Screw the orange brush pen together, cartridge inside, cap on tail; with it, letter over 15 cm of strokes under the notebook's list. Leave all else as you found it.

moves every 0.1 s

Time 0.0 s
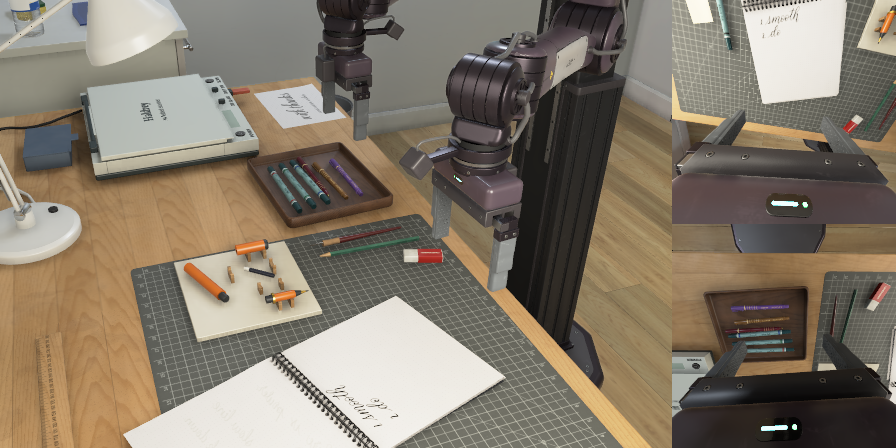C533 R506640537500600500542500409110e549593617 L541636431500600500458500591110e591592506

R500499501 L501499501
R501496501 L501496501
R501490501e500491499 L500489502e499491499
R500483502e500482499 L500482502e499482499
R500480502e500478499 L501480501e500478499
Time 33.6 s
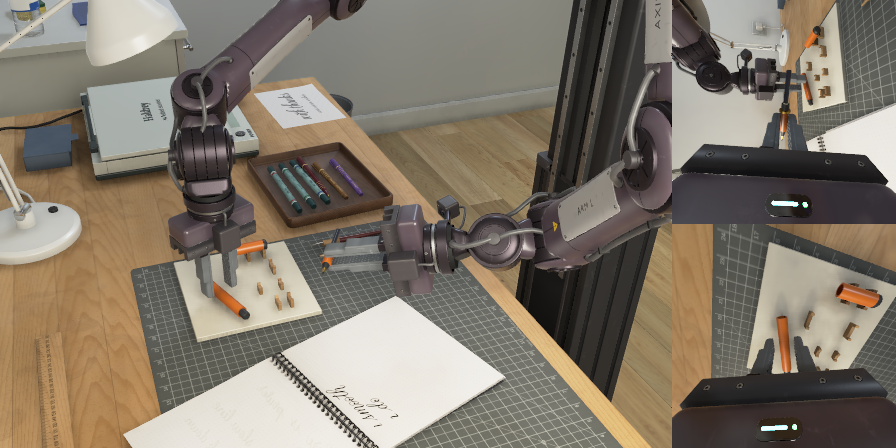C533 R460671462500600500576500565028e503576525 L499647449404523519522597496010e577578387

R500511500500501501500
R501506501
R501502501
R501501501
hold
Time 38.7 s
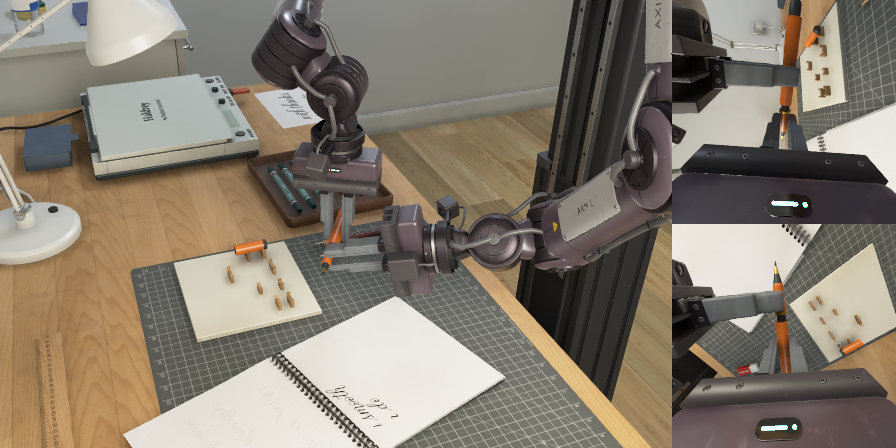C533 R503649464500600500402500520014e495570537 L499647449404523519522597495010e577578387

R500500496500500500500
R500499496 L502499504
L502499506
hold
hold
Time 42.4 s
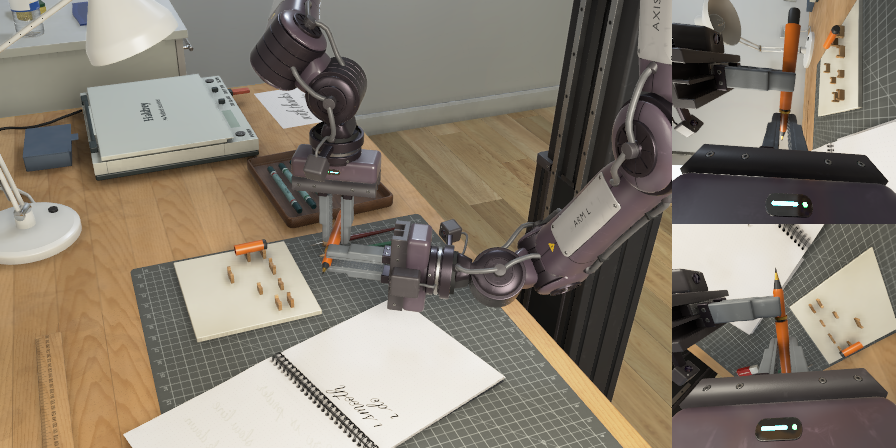C533 R502649462500600500402500520014e492568536 L499647449402499519499600500010e582582404

hold
L500499499500499501500
hold
hold
hold
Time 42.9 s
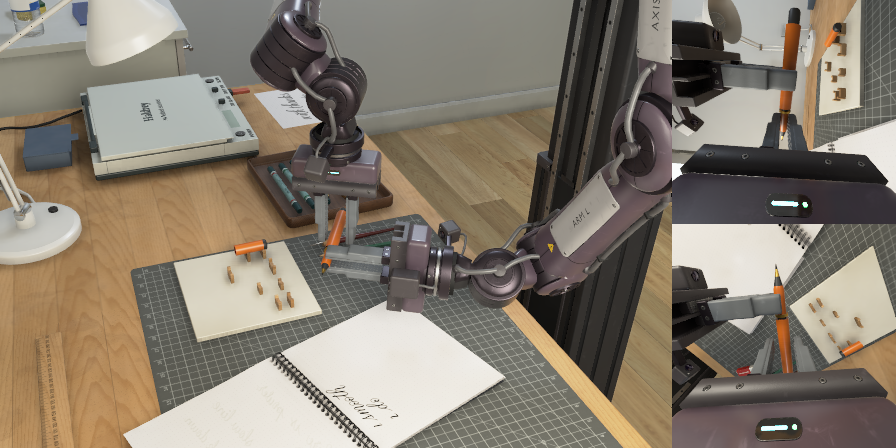C533 R502649463500600501402500520027e492568535 L499647448402498518498600500010e582582405

R501498500
R501495500e495498499
R500489500e490493498
R500482501499500500500e486489498
R501480503496499501500e485486508 L501500501501501499500
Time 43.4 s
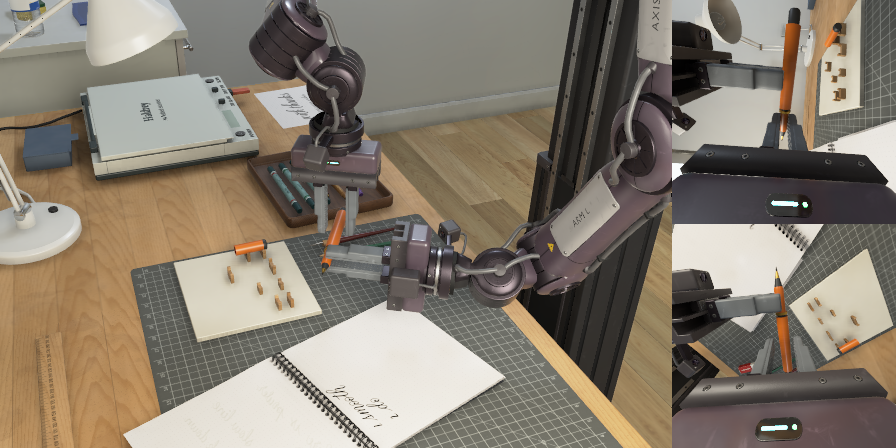C533 R502644463500600500402500520027e489565535 L499647448402498518498600500010e582582405

R502482506491497502500e490485526 L501500501502501498500
R503486508486495502500 L501500501506502495500e506496485
R504489511482493503500 L501500502511504492500
R504489512480493505500 L501499502514506489500
R503488511480493506500 L501499502516506486500
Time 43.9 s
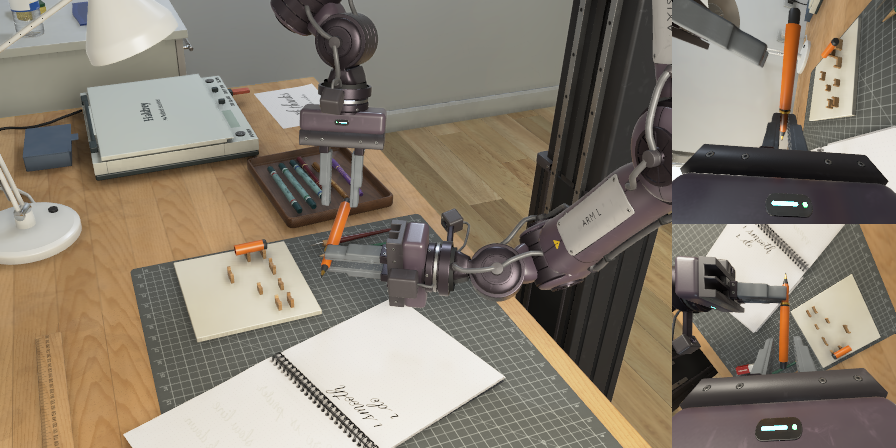C533 R504636467495596473401498510027e490555560 L499647449403507525511598515010e584580394

R503488510480494506500 L501500501517506484500
R502488510479494507500 L501500501518505483500
R502486513477493509500 L502500501518504482500
R502484515474493511500 L502500502518504482500
R502486513477494511500 L502500501513503486500
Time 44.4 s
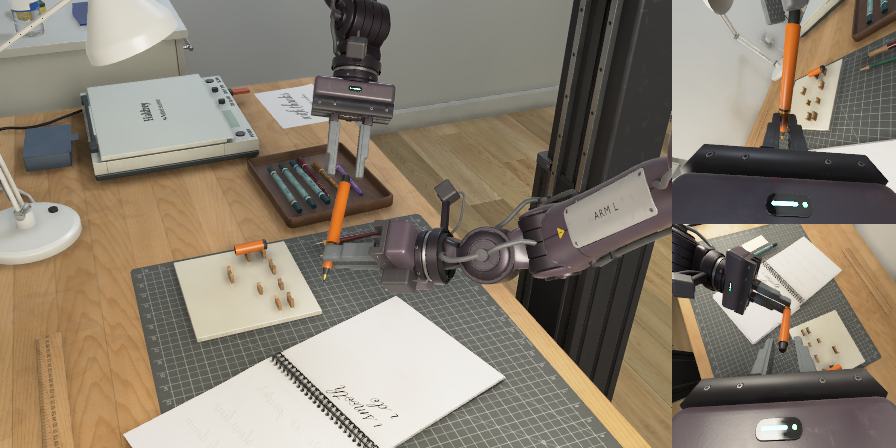C533 R505629474488575435401485501027e502538584 L499647450412528539544578543010e583572378

R501492508483496509500 L501500500506501492500
R499502496489498505500 L500500499502500497500
R498511485495499502500
R497515479
R497516479
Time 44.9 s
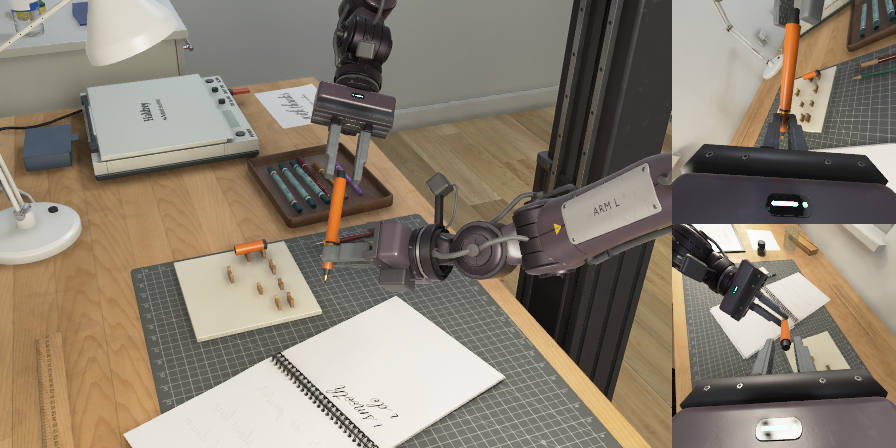C533 R504631470485561423403476500027e503542582 L499647450415533541551572547010e583570375

R499512485 L502499500
R501506492
hold
R501500500
hold
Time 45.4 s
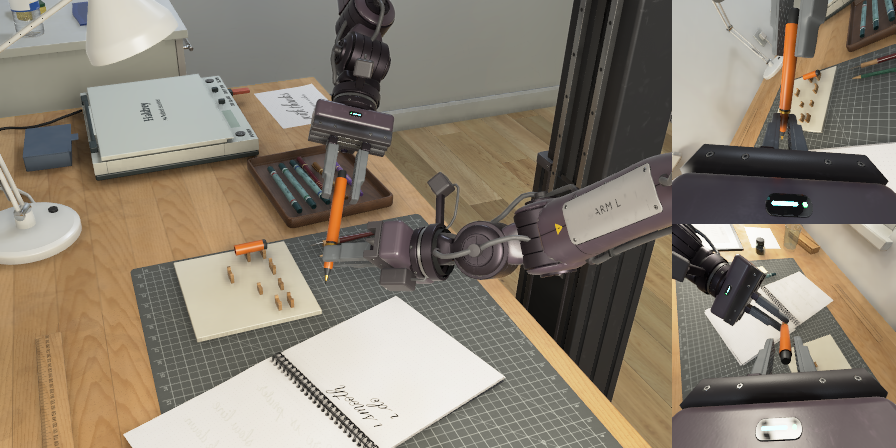C533 R503635466485562423403476500027e502546579 L500647450415532541550572547010e583570375

hold
hold
hold
R500500500499499500500
hold
hold
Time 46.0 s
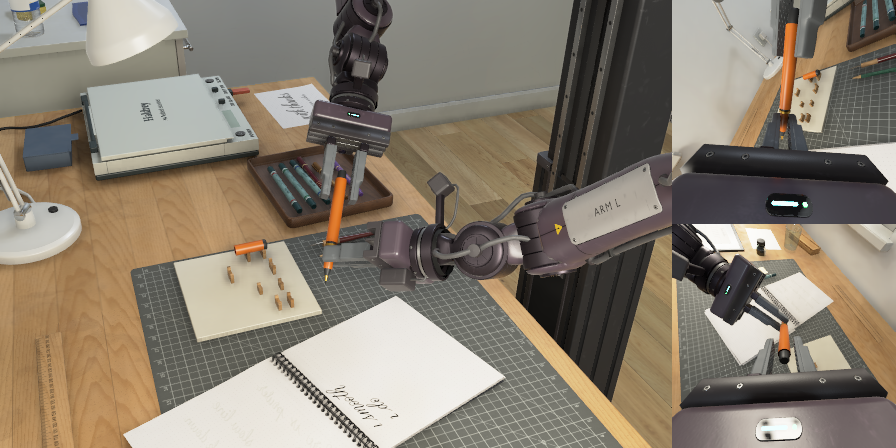C533 R503635466485561422403476500027e502546579 L500647450415532541550572547010e583570375

R501499500
hold
hold
R501499500500500500495
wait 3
R501500500500500500495
hold
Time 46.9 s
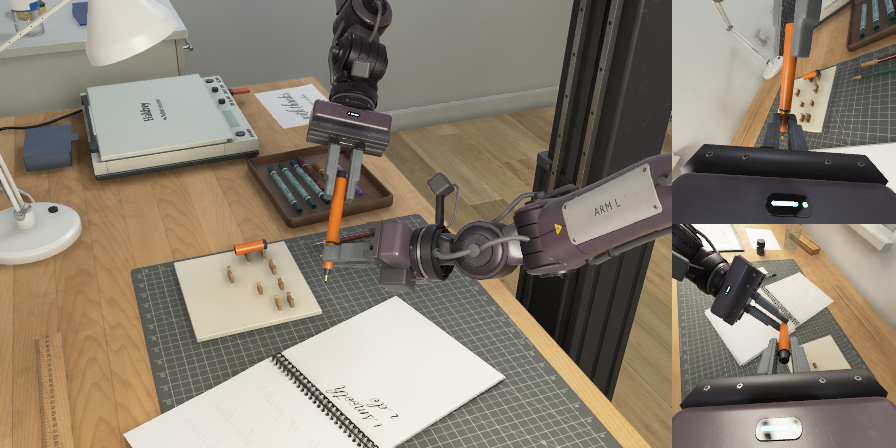C533 R503635466486561422403477500017e502546579 L500647450415532541550572547010e583570375

R501500500500500500495
hold
R501499500500501499495
R501499500498508491500
R501500500496516481500
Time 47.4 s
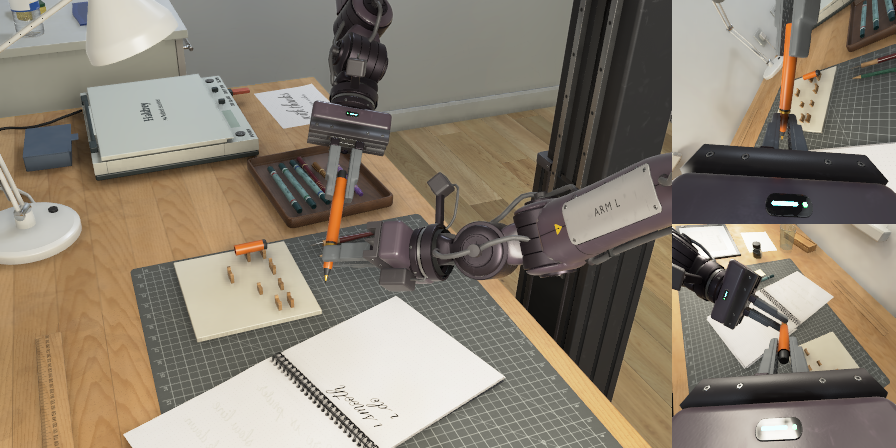C533 R503635466485561422401487509015e502546579 L500647450415532542550573547010e583570375

R501500500495524469500
R501499500493531460500
R501499500493534457500
R501500500493535456500
R501500500492535456500
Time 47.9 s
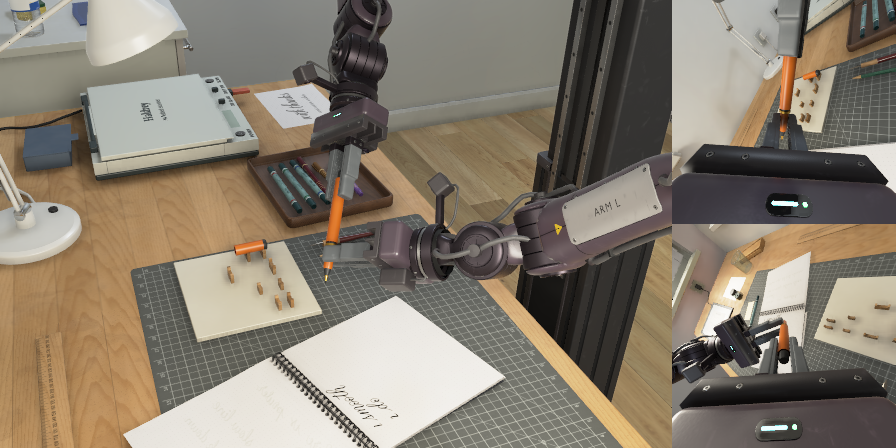C533 R503635466486561422442559557015e506547580 L500647450415532541550572547010e583570375

R501500500492535456500e504501501
R501499500493535456500
R500499500493535455500
R501500500493535455500
R501500501493535456500
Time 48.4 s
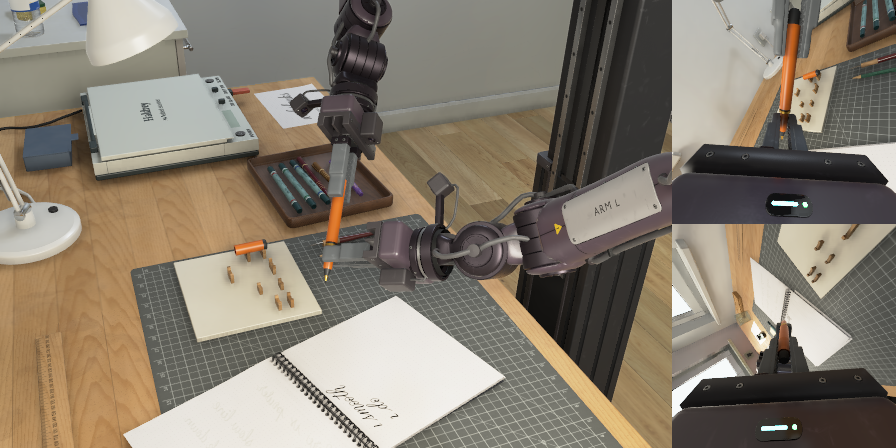C533 R503635466485561422545574549015e509548581 L500647450415532541551572547010e583570375

R501500501493535456500
R501500500493535456500
R501500500493535456500
R501500501492535456500
R501500501492534455500e504501501
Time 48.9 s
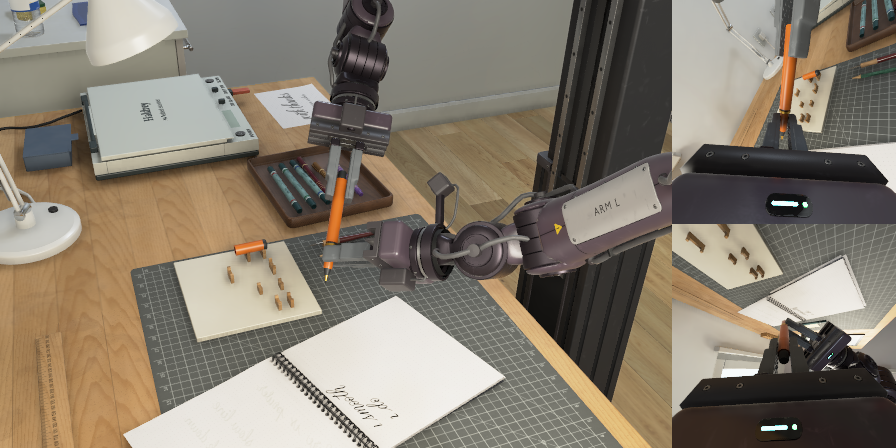C533 R503635466485560422599509488015e514549582 L500647450415532542551572547010e583570375

R501499500493534455500
R501499500493535455500
R502500500492535456500
R502500501492534456500
R501499501492534455500
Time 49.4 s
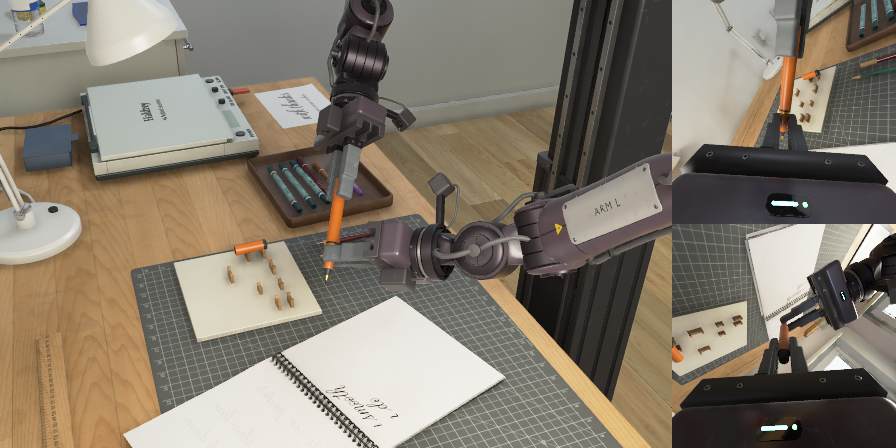C533 R503635466485561422545434440015e518551583 L500647450415532542551573547010e583570375

R501499500492535455500
R501499500493534456500
R501499500492534456500e505502501
R501500500492535455500
R501499500492535455500
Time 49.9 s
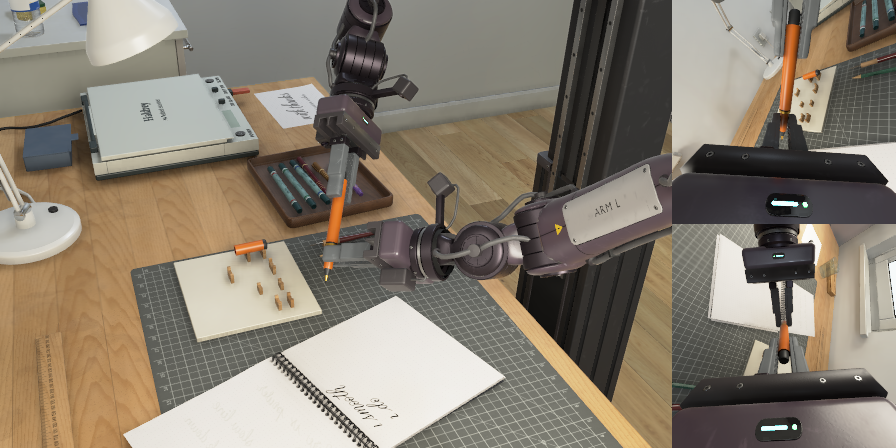C533 R503635466485561422442431457015e522552584 L500647450415532541550572547010e583570375

R501499501492533457500
R501499501494527465500
R501499501496520475500
R501499501498511487500e509502500
hold
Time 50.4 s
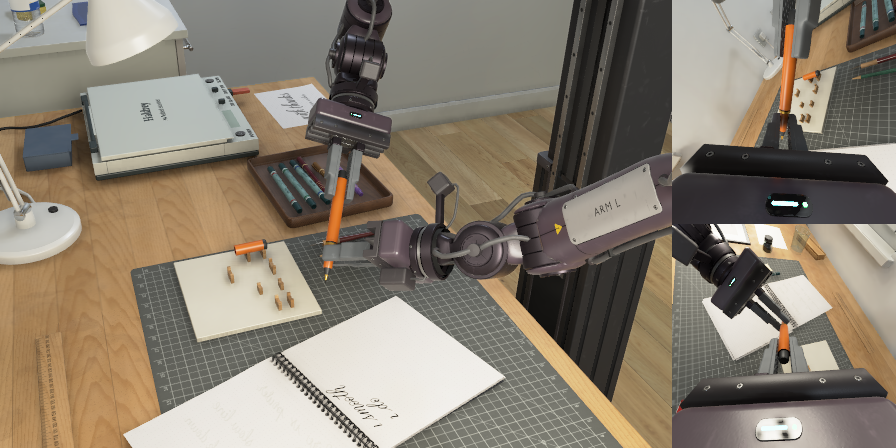C533 R503635466485561422406467492015e527553584 L500647450415532542550572547010e583570375

hold
R501500500500500501510
R501500500500500501507
R501499501
R501499501500500500500
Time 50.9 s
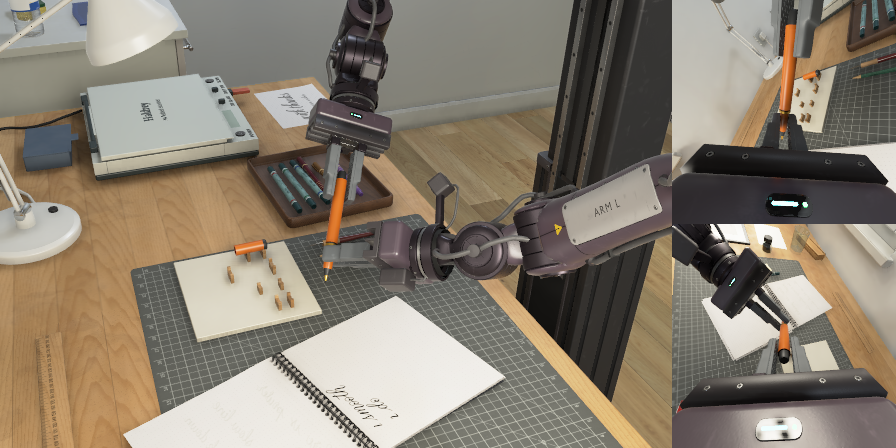C533 R503635466485561422406466492022e528554584 L500647450415532541550573547010e583570375

hold
hold
R501499500500499502500
R501499500502492510500
R501500500503484520500
